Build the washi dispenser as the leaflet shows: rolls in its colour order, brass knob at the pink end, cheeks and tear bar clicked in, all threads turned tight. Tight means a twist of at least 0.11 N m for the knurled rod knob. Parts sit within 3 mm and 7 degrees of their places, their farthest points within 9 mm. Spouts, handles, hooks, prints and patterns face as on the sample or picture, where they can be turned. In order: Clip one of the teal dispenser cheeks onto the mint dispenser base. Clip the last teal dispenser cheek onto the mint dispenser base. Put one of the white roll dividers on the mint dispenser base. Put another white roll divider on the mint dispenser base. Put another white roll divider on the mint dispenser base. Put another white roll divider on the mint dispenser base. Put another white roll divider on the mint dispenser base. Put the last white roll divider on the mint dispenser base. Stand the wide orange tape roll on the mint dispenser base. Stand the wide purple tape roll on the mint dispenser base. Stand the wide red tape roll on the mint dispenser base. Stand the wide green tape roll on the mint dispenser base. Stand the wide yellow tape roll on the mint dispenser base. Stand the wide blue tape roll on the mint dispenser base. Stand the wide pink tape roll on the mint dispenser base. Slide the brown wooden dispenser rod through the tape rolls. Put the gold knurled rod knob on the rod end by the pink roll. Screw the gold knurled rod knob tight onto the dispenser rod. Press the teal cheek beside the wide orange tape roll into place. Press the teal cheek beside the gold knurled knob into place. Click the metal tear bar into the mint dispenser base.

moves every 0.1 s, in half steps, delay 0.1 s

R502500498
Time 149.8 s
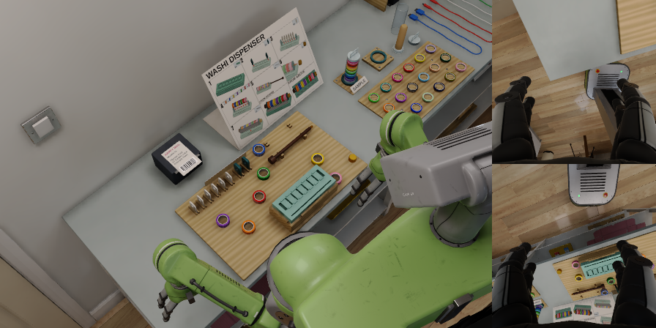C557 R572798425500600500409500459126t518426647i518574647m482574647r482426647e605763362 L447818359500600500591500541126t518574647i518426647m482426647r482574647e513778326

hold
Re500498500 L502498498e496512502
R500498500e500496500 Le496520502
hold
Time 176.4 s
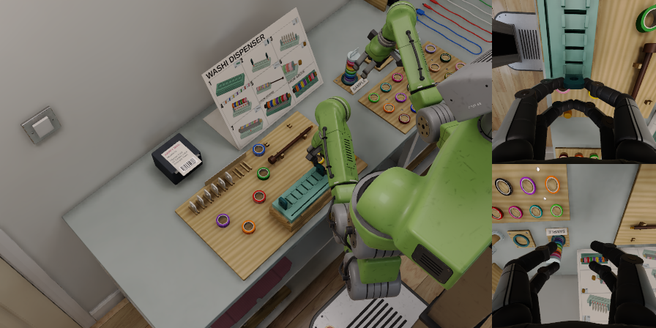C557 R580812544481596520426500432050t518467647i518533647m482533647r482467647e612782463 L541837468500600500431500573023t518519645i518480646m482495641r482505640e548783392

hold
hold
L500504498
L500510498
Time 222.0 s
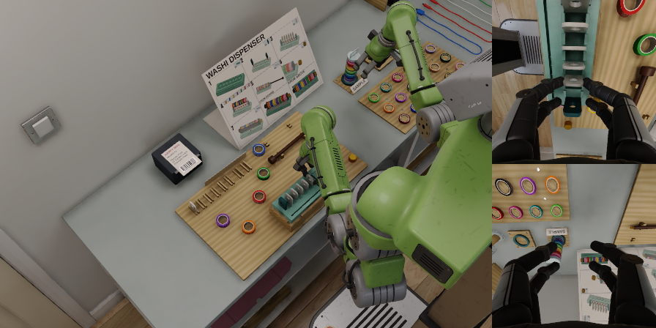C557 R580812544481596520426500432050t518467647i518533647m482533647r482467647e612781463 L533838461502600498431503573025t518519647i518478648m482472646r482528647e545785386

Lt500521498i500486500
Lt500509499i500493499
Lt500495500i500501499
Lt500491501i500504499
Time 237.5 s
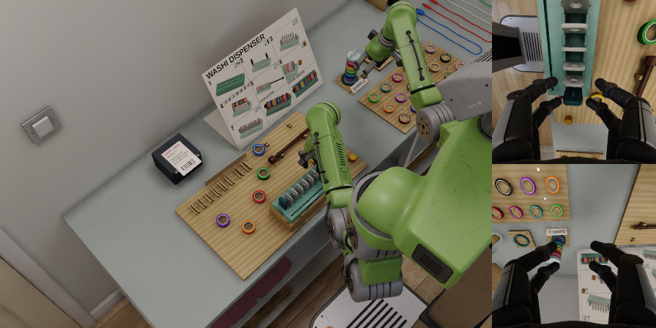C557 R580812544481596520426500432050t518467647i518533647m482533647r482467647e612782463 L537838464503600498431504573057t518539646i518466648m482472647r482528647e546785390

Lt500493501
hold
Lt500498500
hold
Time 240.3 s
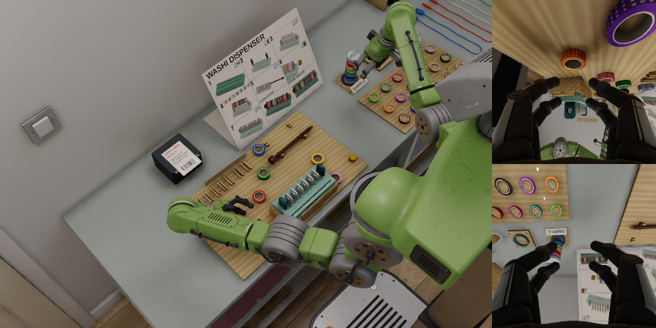C557 R579812544481596520426500432050t518467647i518533647m482533647r482467647e612782463 L483846428568567529460500592043t518529647i518470647m482472647r482528647e508780379

hold
hold
hold
L500500500
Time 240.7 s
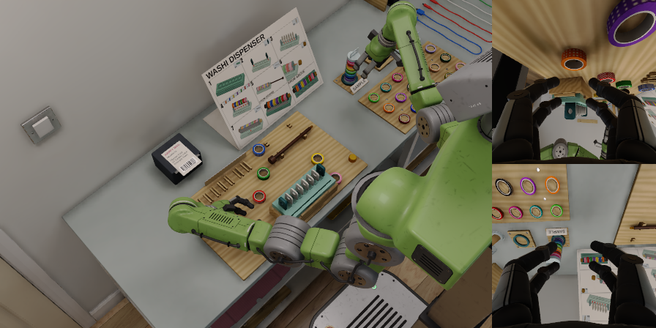C557 R580812544481596520426500432050t518467647i518533647m482533647r482467647e612782463 L484846428567568529460500592043t518529647i518470647m482472647r482528647e509780379

hold
L502500500
hold
hold
hold
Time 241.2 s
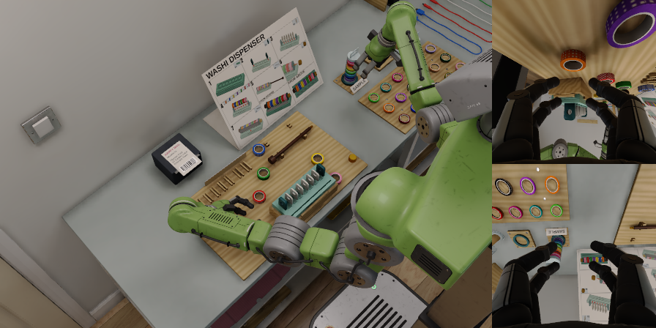C557 R580812544481596520426500432050t518467647i518533647m482533647r482467647e612782463 L483846428567568529460500592043t518529647i518470647m482472647r482528647e509780379

Lt500503500i500497500m500487501r500512501
Lm500486501
Lm500486501r500512500
Lm500486500r500510499
Lm500486499
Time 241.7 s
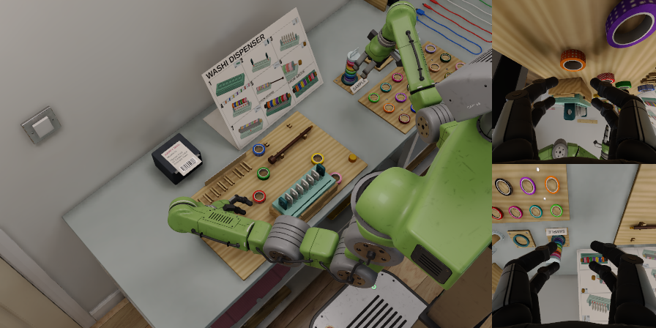C557 R580812544481596520426500432050t518467647i518533647m482533647r482467647e612782463 L483846428567568529460500592048t518532647i518468647m482459648r482539647e509780379

Lm500486499
Lm500489499
Lm500492499
Lm500493499
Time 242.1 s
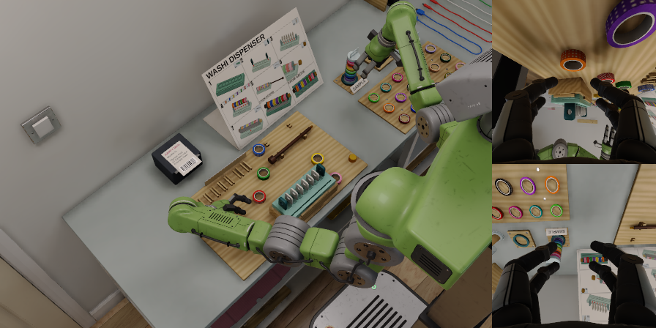C557 R580812544481596520426500432050t518467647i518533647m482533647r482467647e612782463 L483846428567568529460500592049t518532647i518467647m482443647r482546647e509780379

Lm500494500
hold
Lm500498500
hold
hold
L502498498
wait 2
L504510496
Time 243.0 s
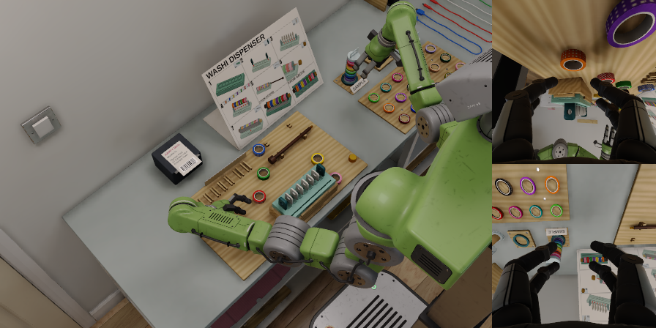C557 R580812544481596520426500432050t518467647i518533647m482533647r482467647e612782463 L483846428567568529460500592049t518532647i518467647m482434647r482546647e509780379

L504522494
L504528496
L502528498
L502524498
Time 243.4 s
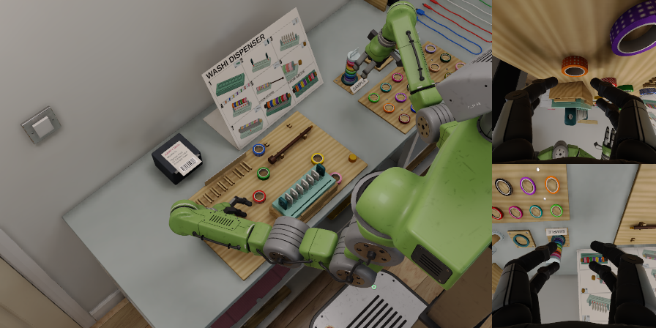C557 R580812544481596520426500432050t518467647i518533647m482533647r482467647e612782463 L484850428567568529460500592049t518532647i518467647m482434647r482546647e508782379

L502518498
L502512498
Le494494502
hold
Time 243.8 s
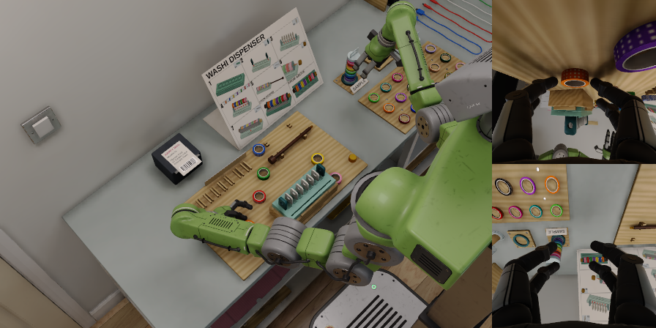C557 R580812544481596520426500432050t518467647i518533647m482533647r482467647e612782463 L484854428567568529460500592049t518532647i518467647m482434647r482546647e507783380

hold
hold
hold
Lt500494500i500510500
hold
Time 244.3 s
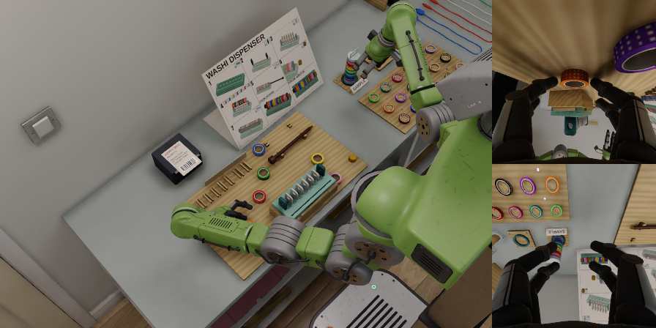C557 R580812544481596520426500432050t518467647i518533647m482533647r482467647e612781463 L484854428567568529460500592049t518532647i518467647m482434647r482546647e507782380

hold
Lt500496500i500507499
Lt500494499i500509498
Lt500492499i500512497
Lt500490498i500513496
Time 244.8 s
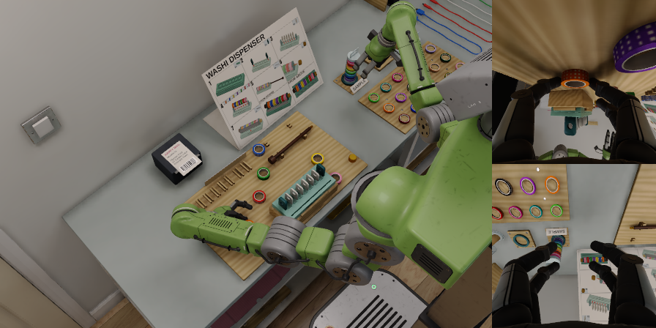C557 R580812544481596520426500432050t518467647i518533647m482533647r482467647e612781463 L484854428567568529460500592038t518528647i518474647m482434647r482546647e507782380

Lt500489497
Lt500488497
hold
hold
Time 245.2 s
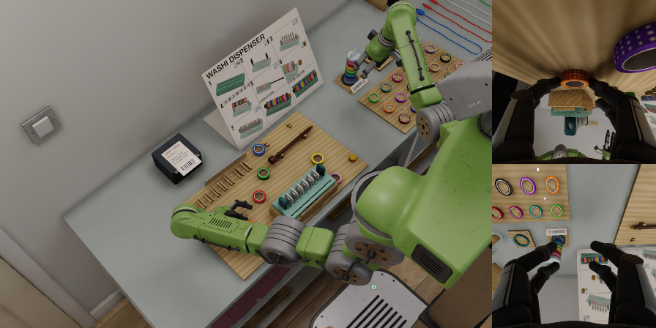C557 R580812544481596520426500432050t518467647i518533647m482533647r482467647e612781463 L484854428567568529460500592037t518527647i518474647m482434647r482546647e507782380

L502480498
L502462498
L502446500496500506500
L506442502491498513500
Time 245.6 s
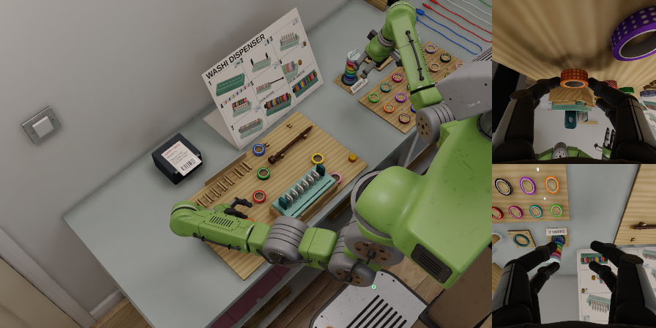C557 R580812544481596520426500432050t518467647i518533647m482533647r482467647e612781463 L484849428567569529460500592037t518526647i518473647m482434647r482546647e508781379

L514442505482496527500
L525446508475492540500
L533450514469490546500
L539456519467490548500
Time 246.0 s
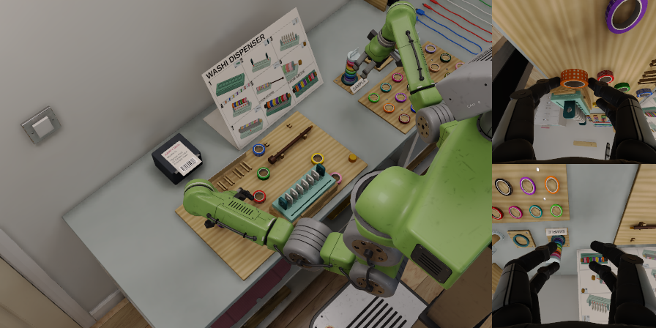C557 R580812544481596520426500432050t518467647i518533647m482533647r482467647e612781463 L486838429548585521455503589037t518526647i518473647m482434647r482546647e521780377

L546464523465490548500
L550470525467490548500
L550476525467490548500
L552482527467490548500
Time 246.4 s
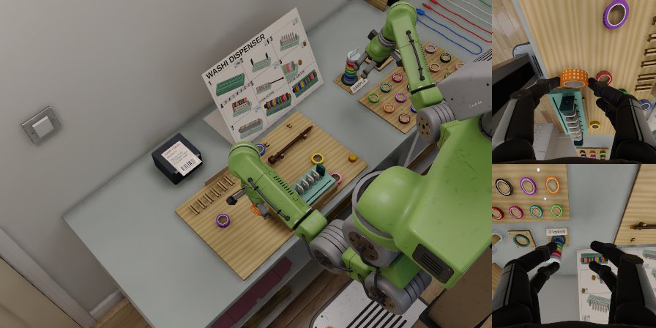C557 R580812544481596520426500432050t518467647i518533647m482533647r482467647e612781463 L495832433513599501447506584037t518526647i518473647m482434647r482546647e536780375

L554486526467490548500
L556492526467490548500
L556496526465490548500
L554502526467490548500
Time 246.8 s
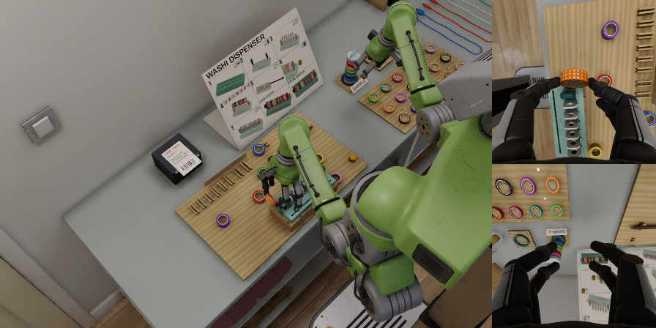C557 R580812544481596520426500432050t518467647i518533647m482533647r482467647e612781463 L505829438479595477438505579037t518526647i518473647m482434647r482546647e543778379

L546510523471490544500
L535516518474492538500
L523516510480494527500
L514512505487496519500
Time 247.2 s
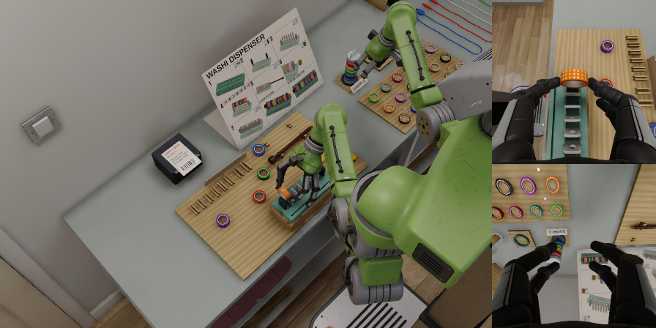C557 R580812544481596520426500432050t518467647i518533647m482533647r482467647e612781463 L513831442454578457432501574037t518526647i518473647m482434647r482546647e547775391

L508506499
hold
L500498496500500500500
hold
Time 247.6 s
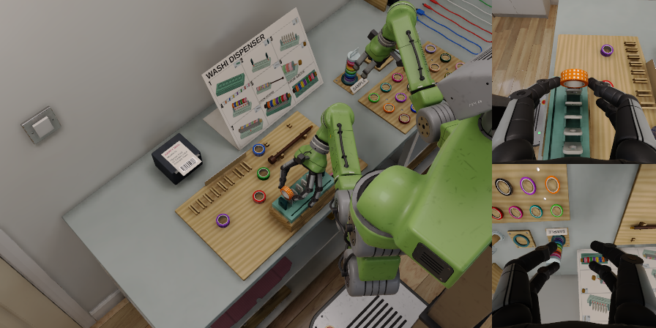C557 R580812544481596520426500432050t518467647i518533647m482533647r482467647e612781463 L515832443450573453431500573037t518526647i518473647m482434647r482546647e549774396

hold
L500500498
hold
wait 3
L498500496
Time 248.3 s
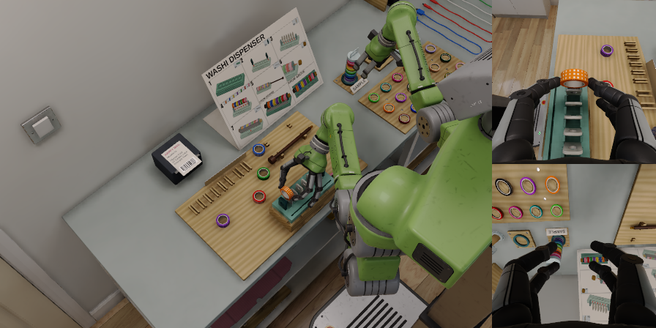C557 R580812544481596520426500432050t518467647i518533647m482533647r482467647e612781463 L515832443450573453431500573037t518526647i518473647m482434647r482546647e549774396

hold
hold
L500498496
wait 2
L500508496
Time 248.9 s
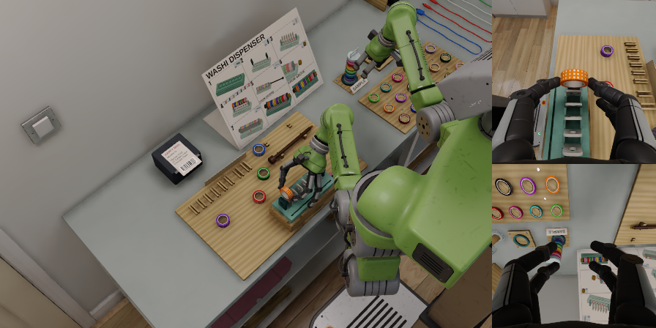C557 R580812544481596520426500432050t518467647i518533647m482533647r482467647e612781463 L514832443450573453431500573037t518526647i518473647m482434647r482546647e549774396

L498518494
L498524494
L500526496
L500526498
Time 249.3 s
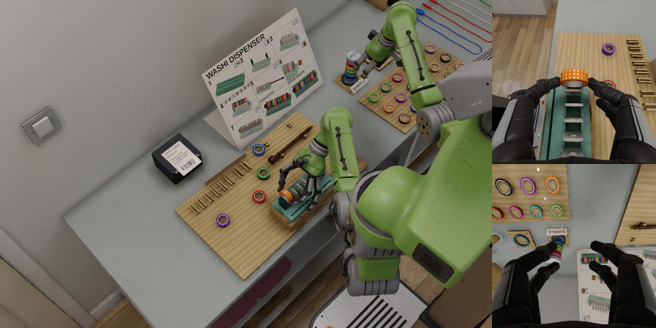C557 R580812544481596520426500432050t518467647i518533647m482533647r482467647e612781463 L514836442450573453431500573037t518526647i518473647m482434647r482546647e549777396

L500526498
L500522498
L500518496
L502510498
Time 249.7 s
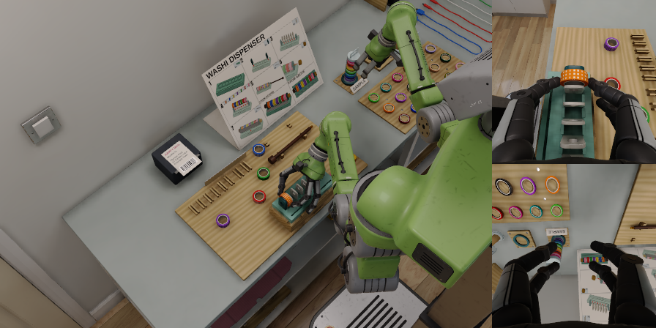C557 R580812544481596520426500432050t518467647i518533647m482533647r482467647e612781463 L514841442450573453431500573037t518526647i518473647m482434647r482546647e549780396

hold
hold
hold
Lt500513499i500492500
Lt500515499i500491500
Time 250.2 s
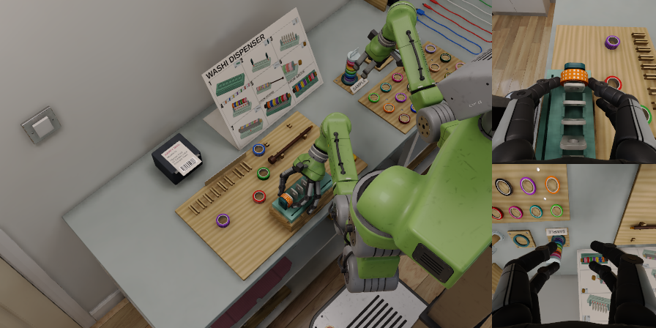C557 R580812544481596520426500432050t518467647i518533647m482533647r482467647e612781463 L514842442450573453431500573037t518527647i518473647m482434647r482546647e549781396

Lt500515499i500490500
Lt500503500i500496500
Lt500495501i500501500
Lt500492501
